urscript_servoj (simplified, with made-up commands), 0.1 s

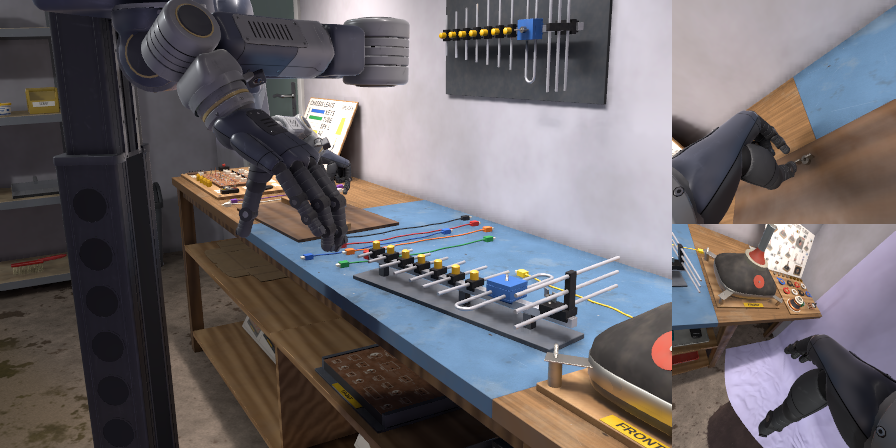R joints 5 88 87 124 -55 -104 -103, 291 -459 264, 0 0 -100, 94 -34 0, 96, tips 15 -12 123, 21 106 124, 4 106 125, -13 107 122, -28 104 102. L joints 89 53 -12 32 44 -56 -57, 238 804 54, 7 5 -100, -78 -62 -9, 5, tips 16 -32 124, 15 -61 126, 7 -44 74, -10 -40 66, -21 -39 60. Torso joints 581. Base. Camera 412 -1166 452, -9 96 -24, 100 9 -4
right: servoj([0.0817, 1.5430, 1.5104, 2.1636, -0.9564, -1.8205, -1.7964])
right: rq_move(0)
right: set_thumb([0.015, -0.012, 0.123])
right: set_index([0.021, 0.106, 0.124])
right: set_middle([0.004, 0.106, 0.125])
right: set_ring([-0.013, 0.107, 0.122])
right: set_little([-0.028, 0.104, 0.102])
left: servoj([1.5491, 0.9169, -0.2054, 0.5524, 0.7687, -0.9766, -0.9882])
left: rq_move(242)
left: set_thumb([0.016, -0.032, 0.124])
left: set_index([0.015, -0.061, 0.126])
left: set_middle([0.007, -0.044, 0.074])
left: set_ring([-0.010, -0.040, 0.066])
left: set_little([-0.021, -0.039, 0.060])
set_torso([0.581])
set_base([0.000, 0.000, 0.0000])

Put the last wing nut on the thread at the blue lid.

left: servoj([1.5489, 0.9124, -0.2062, 0.5597, 0.7668, -0.9782, -0.9845])
left: set_middle([0.006, -0.044, 0.074])
left: set_ring([-0.010, -0.040, 0.065])
left: set_little([-0.021, -0.039, 0.059])
set_base([0.000, 0.000, -0.0002])
